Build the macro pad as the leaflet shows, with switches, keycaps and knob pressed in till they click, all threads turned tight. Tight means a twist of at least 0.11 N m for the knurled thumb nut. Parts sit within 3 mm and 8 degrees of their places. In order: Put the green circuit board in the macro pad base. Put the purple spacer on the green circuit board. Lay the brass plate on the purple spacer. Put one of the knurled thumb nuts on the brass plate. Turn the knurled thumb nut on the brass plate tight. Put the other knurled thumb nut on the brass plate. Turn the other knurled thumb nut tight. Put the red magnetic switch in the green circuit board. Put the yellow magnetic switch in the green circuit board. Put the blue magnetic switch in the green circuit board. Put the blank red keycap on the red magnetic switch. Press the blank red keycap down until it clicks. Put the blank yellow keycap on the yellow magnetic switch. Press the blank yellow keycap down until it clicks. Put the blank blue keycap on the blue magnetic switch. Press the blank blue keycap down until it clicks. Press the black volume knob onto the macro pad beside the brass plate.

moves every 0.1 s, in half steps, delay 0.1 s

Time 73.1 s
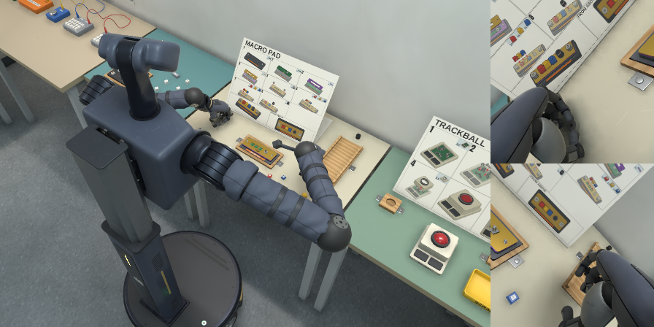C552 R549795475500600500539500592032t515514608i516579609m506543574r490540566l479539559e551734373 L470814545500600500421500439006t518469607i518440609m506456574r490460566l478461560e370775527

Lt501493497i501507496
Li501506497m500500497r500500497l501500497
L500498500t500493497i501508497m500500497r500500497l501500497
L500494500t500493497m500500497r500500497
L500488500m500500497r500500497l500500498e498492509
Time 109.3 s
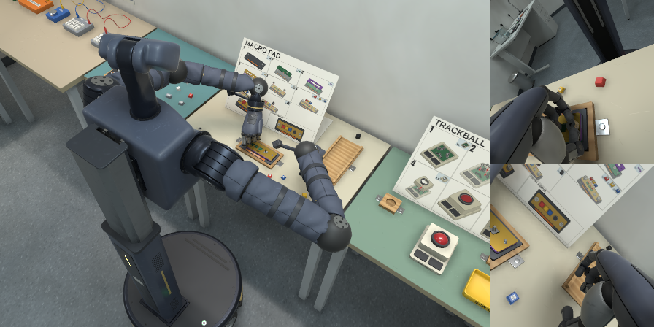C552 R549795475500600500539500592032t515514608i516579609m506543574r490540566l479539559e551734374 L497808514501600500542500591004t518467606i519440608m506455563r490457556l478458551e438740537

hold
L498500499502504501500
hold
hold
L498500499500488500500t500494497i500505497
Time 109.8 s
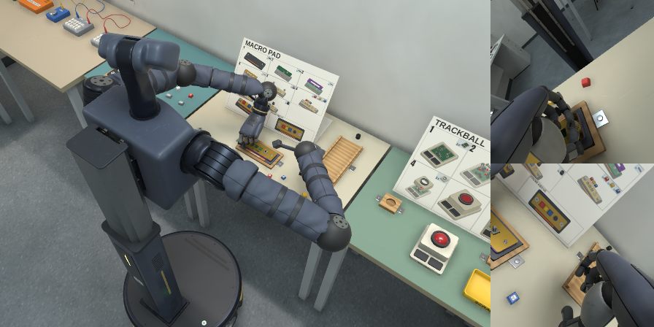C552 R549795475500600500539500592032t515514608i516579609m506543574r490540566l479539559e551734374 L497808514500600500556500583004t518467606i519440608m506455563r490457556l478458551e440740535

L497500500500472500500t500498499i500502499
L499500502500440500500t500501500i500499500e452504534
L502500501500410500500t500503501i500498500
L500500503500398500500i500497500
L499500504500394500500e404508546
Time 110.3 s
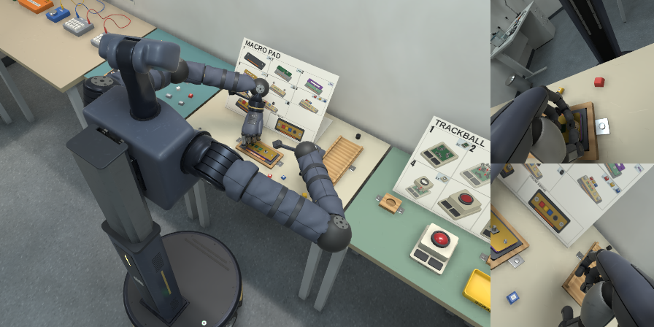C552 R549795475500600500539500592032t515514608i516579609m506543574r490540566l479539559e551734373 L497808514500600500517500599007t518468607i519439608m506455563r490457556l478458551e430741542

L499498504501396498500t501501499
L498498503501400498500i500499500m500500501
L498500503500410497500t500500499m500501505r500501502l500501501
L498500503500422497500i499499500m500502507r500502506l501502505
L499498502500430500500m500502508r500502504l500502504
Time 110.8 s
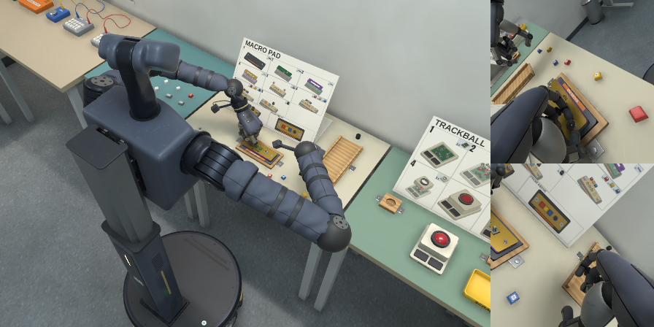C552 R549795475500600500539500592032t515514608i516579609m506543574r490540566l479539559e551734373 L497809515499600501430499572010t519470606i519437608m506455564r490457556l478458551e408741552

L498498499500432500500m500500506r500502507l500500504
L498500499498432499500m500499504l500501504e475528494
L497500500498430499500m500500502r500500505l501501504
L498502503500420500500m500500502r500500502
L499500504500408500500m500500501
